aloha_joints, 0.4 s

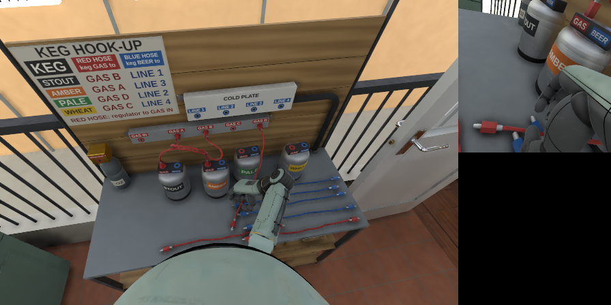R joints 29 16 75 40 -95 -70, 526 -87 59, -21 18 -96, 66 75 0, 14, tips 22 33 128, 23 80 130, 7 53 90, -14 48 80. Torso joints 699. Base. Camera 105 -6 953, 63 -5 -78, -9 -100 0
[0.499, 0.271, 1.301, 0.690, -1.656, -1.228, 0.12, 0.022, 0.033, 0.128, 0.023, 0.080, 0.130, 0.007, 0.053, 0.090, -0.014, 0.048, 0.080, 0.699, 0.000, 0.000, 0.000]

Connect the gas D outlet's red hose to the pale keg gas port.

[0.501, 0.287, 1.226, 0.704, -1.788, -1.273, 0.12, 0.022, 0.033, 0.129, 0.023, 0.080, 0.130, 0.007, 0.053, 0.090, -0.014, 0.048, 0.079, 0.698, 0.000, 0.000, 0.000]
